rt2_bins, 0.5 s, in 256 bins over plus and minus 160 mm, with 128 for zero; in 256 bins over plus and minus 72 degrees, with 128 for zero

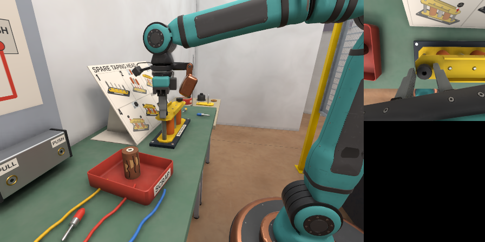R 559 -9 117, 0 0 -100, 20 -98 0, 37. Camera 377 552 303, 19 -92 -35, -98 -21 0

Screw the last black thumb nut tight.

0 128 128 128 128 128 158 167
